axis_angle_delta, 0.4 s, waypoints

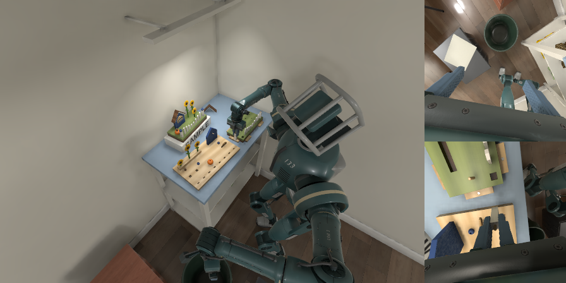R 267 -376 117, 1 1 -100, -73 68 0, 13. L 459 341 239, 0 0 -100, 0 -100 0, 110. Base. Camera 427 508 1060, 0 -66 -75, -100 7 -6

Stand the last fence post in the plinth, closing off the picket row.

right position: -5.2 -3.9 -1.3; rotation: -0.10 0.43 0.90 0.7; gripper: 0.0
left position: 0.0 0.0 0.0; rotation: 0.90 -0.42 -0.09 0.1
base: 0.0 0.0 0.0
